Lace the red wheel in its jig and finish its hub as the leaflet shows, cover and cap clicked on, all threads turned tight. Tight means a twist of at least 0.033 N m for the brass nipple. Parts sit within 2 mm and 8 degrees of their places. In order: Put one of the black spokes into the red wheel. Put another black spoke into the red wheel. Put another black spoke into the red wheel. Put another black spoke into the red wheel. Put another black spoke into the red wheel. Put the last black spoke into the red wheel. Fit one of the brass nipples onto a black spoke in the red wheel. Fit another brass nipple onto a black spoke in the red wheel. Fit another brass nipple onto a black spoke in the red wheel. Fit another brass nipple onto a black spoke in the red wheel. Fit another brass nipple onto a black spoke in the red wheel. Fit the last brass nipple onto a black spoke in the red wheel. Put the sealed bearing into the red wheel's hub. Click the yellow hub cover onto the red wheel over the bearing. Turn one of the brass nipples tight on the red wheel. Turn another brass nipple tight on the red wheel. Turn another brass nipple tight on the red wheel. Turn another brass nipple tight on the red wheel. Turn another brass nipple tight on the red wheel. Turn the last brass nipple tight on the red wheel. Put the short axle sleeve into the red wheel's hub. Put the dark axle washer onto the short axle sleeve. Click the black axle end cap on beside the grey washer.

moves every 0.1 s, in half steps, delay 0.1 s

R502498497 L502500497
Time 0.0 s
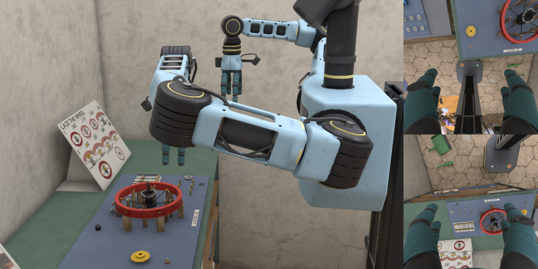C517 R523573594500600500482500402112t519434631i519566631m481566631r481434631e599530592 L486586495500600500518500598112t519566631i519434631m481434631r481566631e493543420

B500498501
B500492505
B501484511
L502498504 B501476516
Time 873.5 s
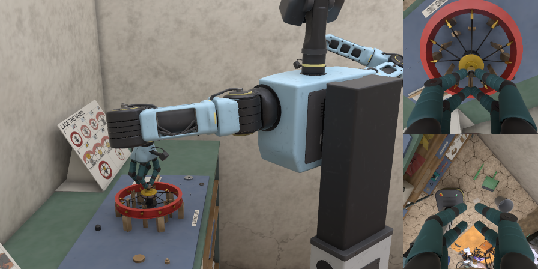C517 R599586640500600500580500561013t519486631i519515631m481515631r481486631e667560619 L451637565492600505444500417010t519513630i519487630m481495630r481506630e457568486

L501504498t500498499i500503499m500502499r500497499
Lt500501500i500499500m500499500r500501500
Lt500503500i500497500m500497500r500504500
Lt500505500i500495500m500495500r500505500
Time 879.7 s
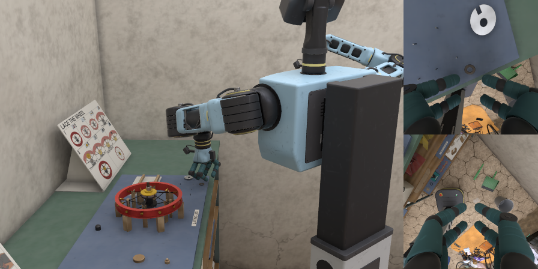C517 R600586640500600500580500561013t519486631i519515631m481515631r481486631e668560619 L500662623506600496556500583030t519523609i519477609m481477609r481523609e484584553

hold
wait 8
L498498496
hold
hold
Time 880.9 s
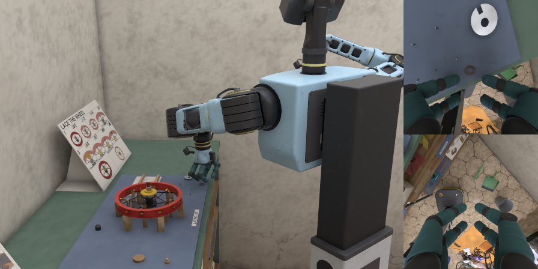C517 R600586640500600500580500561013t519486631i519515631m481515631r481486631e668560619 L500663622506600496556500583030t519523609i519477609m481477609r481523609e484584552

hold
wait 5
L502508497
L502516497
L500522496
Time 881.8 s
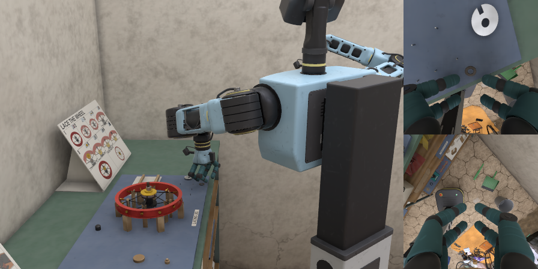C517 R600586640500600500580500561013t519486631i519515631m481515631r481486631e668560619 L500663622506600496556500583030t519523609i519477609m481477609r481523609e484584552

L500522496
L500518496
L502512497
hold
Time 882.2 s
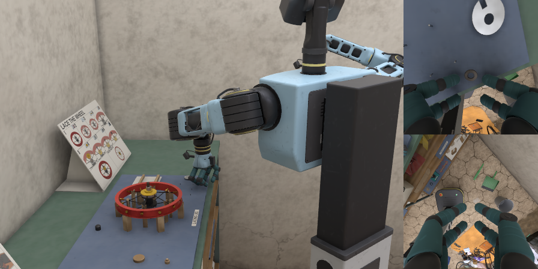C517 R600586640500600500580500561013t519486631i519515631m481515631r481486631e668560619 L500667622506600496556500583030t519523609i519477609m481477609r481523609e485586553

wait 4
L499500497
hold
L499502497t500495500i500505500m500504500r500495500
hold
Lt500495500i500505500m500504500
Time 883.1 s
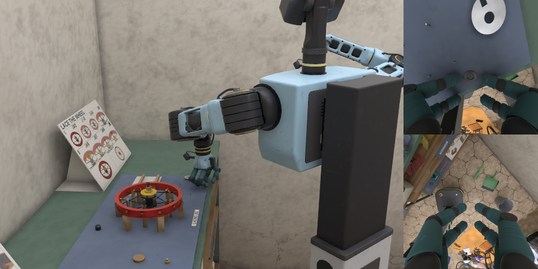C517 R600586640500600500580500561013t519486631i519515631m481515631r481486631e668560619 L500668622506600496556500583029t519523609i519477609m481477609r481523609e486587553

Lt500495500i500505500m500504500r500495500
Lt500495500i500505500m500504500r500495500
Lt500495500i500505500m500504500
Lt500495500i500505500m500504500r500495500
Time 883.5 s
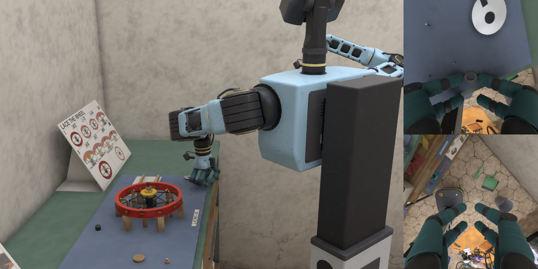C517 R600586640500600500580500561013t519486631i519515631m481515631r481486631e668560619 L500668622506600496556500583014t519515609i519484609m481483608r481516609e486587553

Lt500495500i500505500m500504500r500495500
Lt500495500i500505500m500504500
L500502496t500501500i500500499m500504501r500495501
L500502496t500500499i500500499m500504500r500495500
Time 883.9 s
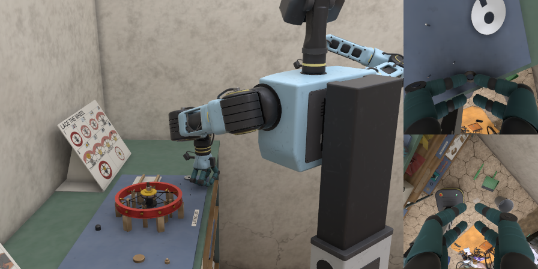C517 R600586640500600500580500561013t519486631i519515631m481515631r481486631e668560619 L500668622506600496556500583009t519512610i519487610m481487608r481511609e486587553

Lm500504500r500495500
L499500497m500505500r500495500
Lm500505500r500497500
Lm500505500
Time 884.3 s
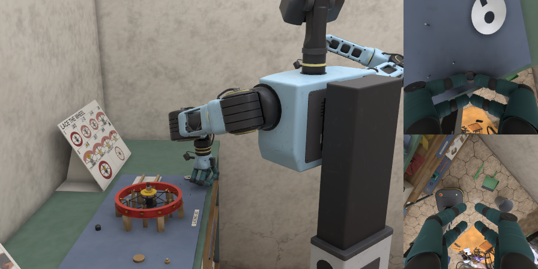C517 R600587640500600500580500561013t519486631i519515631m481515631r481486631e668560619 L500668622506600496556500583009t519512609i519487609m481491609r481506609e486587553

Lt500499499i500502499m500501498r500498498
Lt500497498i500505497m500503496r500496496
Lr500495496
L499500497m500504497
hold
hold
hold
L500502496
hold
L499500497
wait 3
L500488496
L500472496
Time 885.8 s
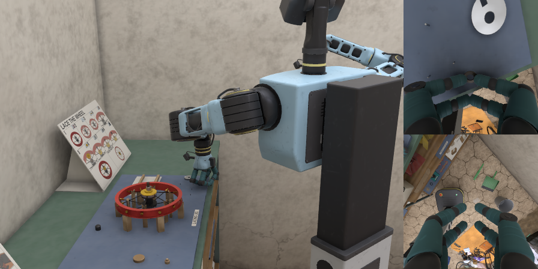C517 R600586640500600500580500561013t519486631i519515631m481515631r481486631e667560619 L500668622506600496556500583009t519512609i519487609m481493608r481505608e486587553

L499442497
L497416493
L484396473
L465390446
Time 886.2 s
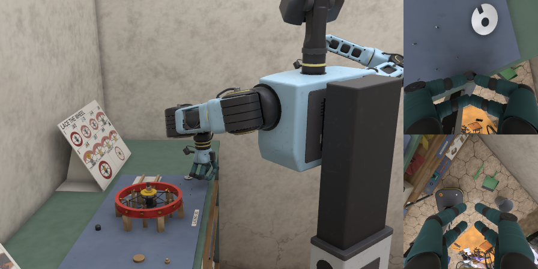C517 R600587640500600500580500561013t519486631i519515631m481515631r481486631e668560619 L500660622506600497556500583009t519512609i519487609m481493608r481505608e482583552

L443406410
L426430384498502499500
L417450368
L413460364
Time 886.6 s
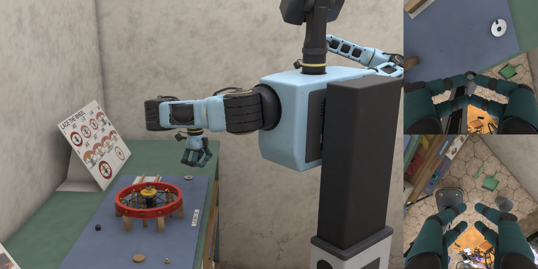C517 R600586640500600500580500561013t519486631i519515631m481515631r481486631e668560619 L490643607505600498556499583009t519512609i519487609m481493608r481505608e464573533

L413464364
L414466362
L414468362
L413468364
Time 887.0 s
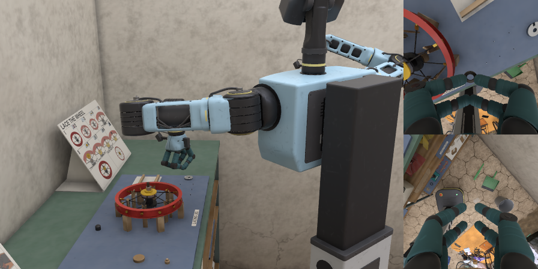C517 R600586640500600500580500561013t519486631i519515631m481515631r481486631e668560619 L476637587505600498556499583009t519512609i519487609m481493608r481505608e457570515

L416470370
L426478384
L448496416
L470512450
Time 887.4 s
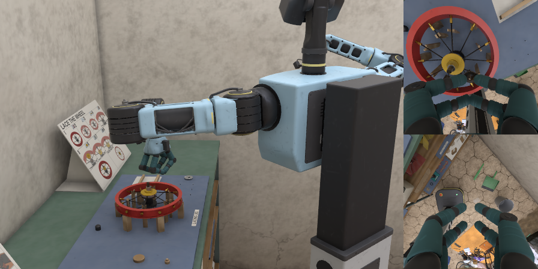C517 R599586639500600500580500561013t519486631i519515631m481515631r481486631e668560619 L462632566506600497556499583009t519512609i519487609m481493608r481505608e456568491

L486524477
L496526491
L500518496
hold
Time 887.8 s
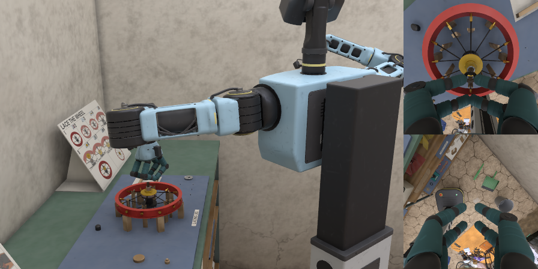C517 R599586640500600500580500561013t519486631i519515631m481515631r481486631e667560619 L458636559506600496556500583009t519512609i519487609m481493608r481505608e457568486

L499502497
hold
hold
hold
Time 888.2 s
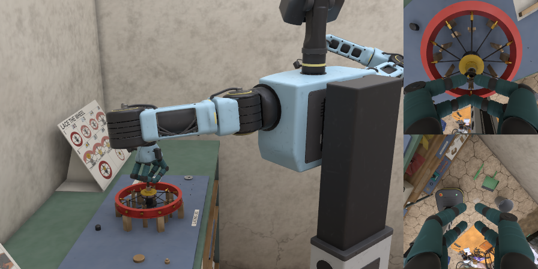C517 R599586639500600500580500561013t519486631i519515631m481515631r481486631e668560619 L458637559506600496556500583009t519512609i519487609m481493608r481505608e457568486

hold
hold
L503500499
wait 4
L501498498
hold
hold
hold
L503498499502500501500
L504500498
hold
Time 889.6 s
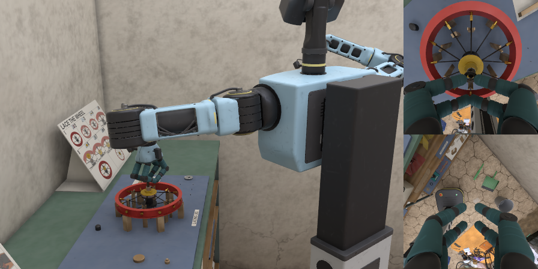C517 R599586640500600500580500561013t519486631i519515631m481515631r481486631e667560619 L458637560506600496556500583009t519512609i519487609m481493608r481505608e457568486

L504504498502500501500
L503504499
L501506498
L501506498
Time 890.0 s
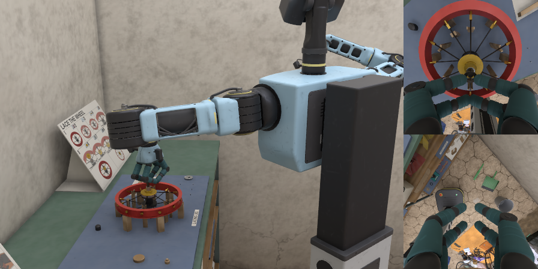C517 R599586639500600500580500561013t519486631i519515631m481515631r481486631e667560619 L458637560505600497556499583009t519512609i519487609m481493608r481505608e457568486

L501510498
L501514498
L501518498
L501516498
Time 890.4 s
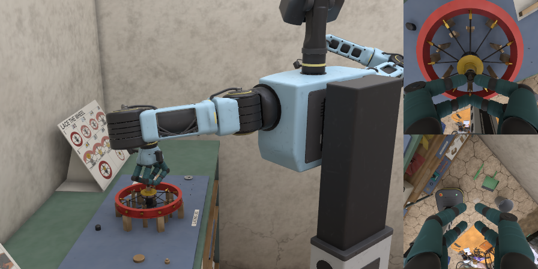C517 R599586639500600500580500561013t519486631i519515631m481515631r481486631e667560619 L458639560505600497556499583009t519512609i519487609m481493608r481505608e457569486

L501510498t500498499i500504498m500503498r500497498
L501504498t500499499i500501499m500501499r500499499
Lt500501500i500499500m500499500r500501500
L501500498t500504500i500496500m500497500r500503500
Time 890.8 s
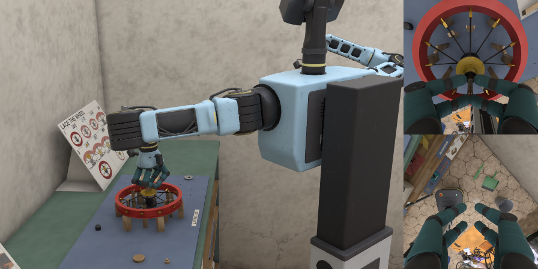C517 R599586640500600500580500561013t519486631i519515631m481515631r481486631e667560619 L458641560505600497556499583009t519512609i519487609m481493608r481505609e457570486

Lt500506500i500494500m500495500r500505500
Lt500506500i500494500m500490500r500513500
Li500497500
Lm500493500
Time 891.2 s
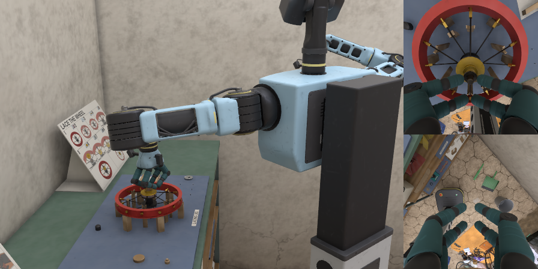C517 R599586640500600500580500561013t519486631i519515631m481515631r481486631e667560619 L458641560505600497556499583019t519517609i519482609m481488608r481510609e457570486

hold
Lr500502500
L501498498
L501494498
L501488498
